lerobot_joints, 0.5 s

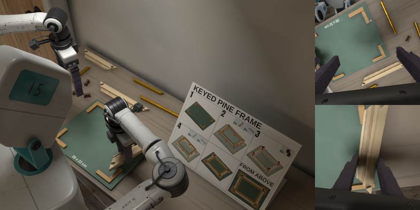R joints 103 3 -93 97 -80 86 -88, 361 65 927, 4 0 -100, 4 -100 0, 41. L joints 1 123 32 116 -46 100 -141, 301 321 1119, 0 0 -100, 0 100 0, 128. Torso joints 310. Base. Camera 56 -652 2071, 35 56 -75, 84 -54 -1
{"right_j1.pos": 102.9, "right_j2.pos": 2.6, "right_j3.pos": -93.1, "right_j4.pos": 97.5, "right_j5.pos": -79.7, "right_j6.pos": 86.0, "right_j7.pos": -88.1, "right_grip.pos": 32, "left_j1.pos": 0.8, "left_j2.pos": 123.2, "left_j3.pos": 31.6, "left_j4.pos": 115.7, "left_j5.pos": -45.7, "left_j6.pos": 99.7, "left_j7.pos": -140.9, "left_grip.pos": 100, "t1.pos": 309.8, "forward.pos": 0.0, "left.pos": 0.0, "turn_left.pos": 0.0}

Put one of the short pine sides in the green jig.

{"right_j1.pos": 100.5, "right_j2.pos": -1.6, "right_j3.pos": -93.5, "right_j4.pos": 96.3, "right_j5.pos": -82.5, "right_j6.pos": 84.6, "right_j7.pos": -101.1, "right_grip.pos": 25, "left_j1.pos": 0.9, "left_j2.pos": 123.1, "left_j3.pos": 31.6, "left_j4.pos": 115.8, "left_j5.pos": -45.7, "left_j6.pos": 99.7, "left_j7.pos": -140.9, "left_grip.pos": 100, "t1.pos": 309.9, "forward.pos": 0.0, "left.pos": 0.0, "turn_left.pos": 0.0}
